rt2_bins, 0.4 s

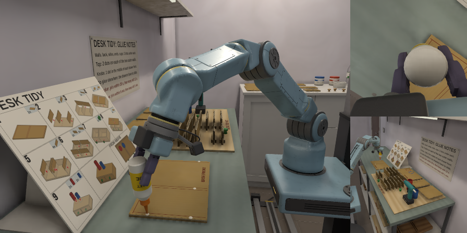R 525 563 965, 30 32 -90, 72 -69 0, 37. Base. Camera 381 976 1205, 18 -95 -26, -98 -18 -3

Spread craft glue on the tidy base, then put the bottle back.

0 130 126 132 128 128 128 139 128 128 128
